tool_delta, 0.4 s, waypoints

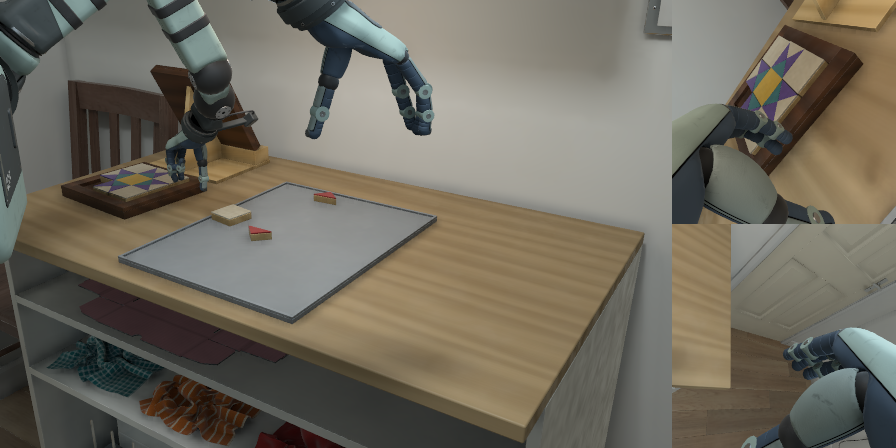R 28 162 638, 0 100 0, 96 0 29, 81, tips 13 -10 103, 18 89 104, 3 90 105, -11 90 102. L -274 424 1246, -2 100 2, 76 3 -65, 62, tips 12 -2 105, 20 -77 106, 5 -77 105, -8 -34 55. Base. Camera 499, 0 38 92, 100 0 0

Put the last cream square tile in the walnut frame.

R500500500 L525577517497500503501t500499500i500501500m500500500r500500500 B500500500
